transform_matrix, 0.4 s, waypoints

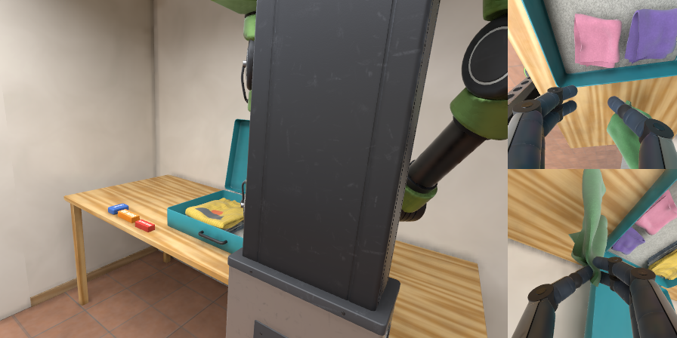R 591 140 361, 35 19 -92, -58 81 -6, 0, tips 0 -6 141, 12 9 144, -12 11 145. L 476 377 248, 0 -23 -97, 98 -21 5, 41, tips 0 30 146, 12 -28 147, -12 -29 147. Base. Camera -518 -146 636, 81 54 -23, 57 -82 6
right matrix: -0.731 -0.584 0.354 0.591 -0.554 0.810 0.193 0.140 -0.399 -0.055 -0.915 0.361; gripper: 0.000; thumb: 0.000 -0.006 0.141; index: 0.012 0.009 0.144; middle: -0.012 0.011 0.145
left matrix: 0.221 0.975 0.001 0.476 0.950 -0.215 -0.225 0.377 -0.220 0.051 -0.974 0.248; gripper: 0.041; thumb: 0.000 0.030 0.146; index: 0.012 -0.028 0.147; middle: -0.012 -0.029 0.147
base: 0.000 0.000 0.000

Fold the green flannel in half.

right matrix: -0.786 -0.510 0.349 0.599 -0.476 0.860 0.185 0.159 -0.395 -0.021 -0.918 0.327; thumb: 0.000 0.014 0.129; index: 0.012 -0.008 0.136; middle: -0.012 -0.009 0.135
left matrix: 0.208 0.978 0.002 0.479 0.956 -0.203 -0.213 0.400 -0.207 0.047 -0.977 0.251; middle: -0.012 -0.028 0.147
